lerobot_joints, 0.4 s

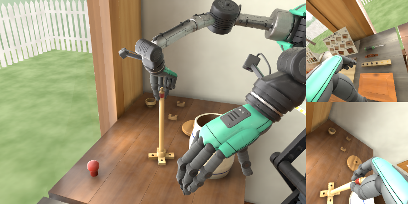R joints 105 18 -119 57 102 -112 160, 532 -232 263, -1 -1 -100, -62 -78 1, 6, tips 19 37 123, 23 54 123, 5 63 125, -11 43 56, -22 42 51. L joints 47 41 -18 105 42 -97 24, 539 280 340, 0 0 -100, -100 0 0, 96, tips 15 12 123, 21 -106 124, 4 -106 125, -13 -107 122, -28 -104 102. Torso joints 348. Base. Camera 710 626 652, -16 -89 -42, -98 18 -1
{"right_j1.pos": 105.0, "right_j2.pos": 18.5, "right_j3.pos": -119.5, "right_j4.pos": 57.3, "right_j5.pos": 102.1, "right_j6.pos": -112.1, "right_j7.pos": 160.1, "right_grip.pos": 6, "right_thumb_x.pos": 18.6, "right_thumb_y.pos": 37.4, "right_thumb_z.pos": 122.8, "right_index_x.pos": 22.8, "right_index_y.pos": 53.8, "right_index_z.pos": 123.3, "right_middle_x.pos": 4.8, "right_middle_y.pos": 63.3, "right_middle_z.pos": 124.7, "right_ring_x.pos": -10.5, "right_ring_y.pos": 43.2, "right_ring_z.pos": 55.6, "right_little_x.pos": -22.0, "right_little_y.pos": 41.6, "right_little_z.pos": 50.8, "left_j1.pos": 47.3, "left_j2.pos": 41.5, "left_j3.pos": -18.1, "left_j4.pos": 105.0, "left_j5.pos": 42.3, "left_j6.pos": -97.3, "left_j7.pos": 23.6, "left_grip.pos": 100, "left_thumb_x.pos": 15.1, "left_thumb_y.pos": 12.0, "left_thumb_z.pos": 123.1, "left_index_x.pos": 21.1, "left_index_y.pos": -105.7, "left_index_z.pos": 124.2, "left_middle_x.pos": 4.0, "left_middle_y.pos": -106.2, "left_middle_z.pos": 125.3, "left_ring_x.pos": -12.5, "left_ring_y.pos": -106.9, "left_ring_z.pos": 121.5, "left_little_x.pos": -28.1, "left_little_y.pos": -104.4, "left_little_z.pos": 102.2, "t1.pos": 348.4, "forward.pos": 0.0, "left.pos": 0.0, "turn_left.pos": 0.0}

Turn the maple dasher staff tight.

{"right_j1.pos": 105.4, "right_j2.pos": 18.8, "right_j3.pos": -119.4, "right_j4.pos": 58.5, "right_j5.pos": 101.9, "right_j6.pos": -112.0, "right_j7.pos": 160.0, "right_grip.pos": 27, "right_thumb_x.pos": 16.7, "right_thumb_y.pos": 26.2, "right_thumb_z.pos": 123.5, "right_index_x.pos": 23.8, "right_index_y.pos": 65.8, "right_index_z.pos": 124.4, "right_middle_x.pos": 5.2, "right_middle_y.pos": 71.6, "right_middle_z.pos": 124.7, "right_ring_x.pos": -10.5, "right_ring_y.pos": 41.7, "right_ring_z.pos": 58.6, "right_little_x.pos": -22.0, "right_little_y.pos": 40.6, "right_little_z.pos": 53.3, "left_j1.pos": 47.3, "left_j2.pos": 41.5, "left_j3.pos": -18.1, "left_j4.pos": 105.0, "left_j5.pos": 42.3, "left_j6.pos": -97.3, "left_j7.pos": 23.6, "left_grip.pos": 100, "left_thumb_x.pos": 15.1, "left_thumb_y.pos": 12.0, "left_thumb_z.pos": 123.1, "left_index_x.pos": 21.1, "left_index_y.pos": -105.7, "left_index_z.pos": 124.2, "left_middle_x.pos": 4.0, "left_middle_y.pos": -106.2, "left_middle_z.pos": 125.3, "left_ring_x.pos": -12.5, "left_ring_y.pos": -106.9, "left_ring_z.pos": 121.5, "left_little_x.pos": -28.1, "left_little_y.pos": -104.4, "left_little_z.pos": 102.2, "t1.pos": 348.4, "forward.pos": 0.1, "left.pos": 0.1, "turn_left.pos": 0.0}
